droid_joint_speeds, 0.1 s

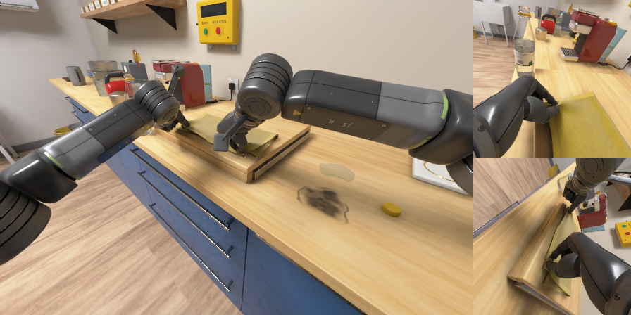R joints 132 23 -95 88 -103 69 -165, 640 -48 66, 34 -33 -88, 70 71 0, 0, tips 13 44 124, 16 58 127, 6 44 67, -10 40 59, -21 40 54. L joints 110 19 -72 60 -140 70 -68, 822 131 71, 60 -44 -67, -59 -81 0, 0, tips 16 -38 125, 17 -53 126, 6 -45 63, -10 -42 57, -21 -41 52. Torso joints 118. Head -4 16. Camera 232 -6 296, 85 -7 -53, -7 -100 2

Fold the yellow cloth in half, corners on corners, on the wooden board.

[0.01, -0.01, 0.01, -0.04, 0.02, 0.01, -0.04, 1.00, 0.000, 0.000, 0.000, 0.000, 0.000, 0.000, 0.000, 0.000, -0.009, 0.000, 0.000, 0.000, 0.000, 0.000, 0.000, 0.02, 0.00, -0.08, 0.06, -0.12, 0.01, 0.02, 1.00, 0.000, 0.000, 0.000, 0.000, 0.000, 0.000, 0.000, 0.000, 0.000, 0.000, 0.000, 0.000, -0.005, -0.012, -0.010, 0.000, 0.00, 0.00]
